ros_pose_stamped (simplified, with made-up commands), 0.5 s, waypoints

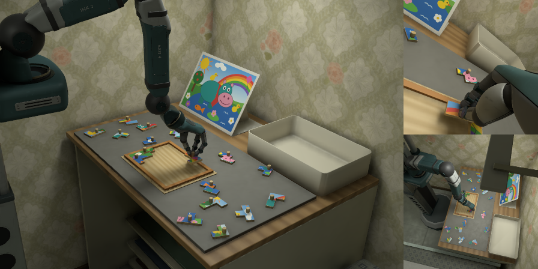R 539 -54 75, 5 3 -100, 98 -20 4, 2, tips 15 36 125, 21 50 125, 4 56 126. Camera -152 -1271 850, 46 77 -45, 86 -50 2
pose: {position: {x: 0.5394, y: -0.0541, z: 0.0748}, orientation: {x: 0.774, y: 0.632, z: 0.029, w: 0.002}}
gripper: {position: 0.0020}
thumb: {thumb_x: 0.0152, thumb_y: 0.0362, thumb_z: 0.1245}
index: {index_x: 0.0206, index_y: 0.0500, index_z: 0.1252}
middle: {middle_x: 0.0043, middle_y: 0.0565, middle_z: 0.1256}

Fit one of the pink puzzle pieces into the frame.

pose: {position: {x: 0.5503, y: -0.0746, z: 0.0555}, orientation: {x: 0.783, y: 0.621, z: 0.028, w: 0.008}}
gripper: {position: 0.0000}
thumb: {thumb_x: 0.0148, thumb_y: 0.0407, thumb_z: 0.1231}
index: {index_x: 0.0205, index_y: 0.0488, index_z: 0.1248}
middle: {middle_x: 0.0046, middle_y: 0.0530, middle_z: 0.1242}
